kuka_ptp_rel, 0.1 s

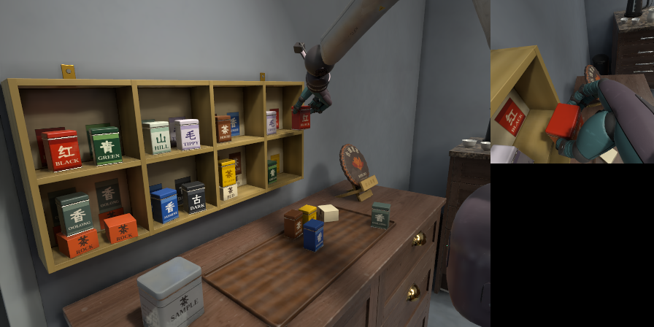R joints 32 35 11 86 98 -29 -26, 658 -343 1192, 72 -10 -69, -14 -99 0, 47, tips 15 16 124, 23 78 125, 6 78 125, -10 43 56, -22 41 51. Torso joints 798. Base. Camera 99 472 1241, 70 -68 -22, -70 -71 -4

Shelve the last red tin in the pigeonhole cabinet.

PTP_REL {A1 -0.08, A2 0.71, A3 0.15, A4 -1.00, A5 0.37, A6 -0.25, A7 -0.54}
GRIP(32.2)
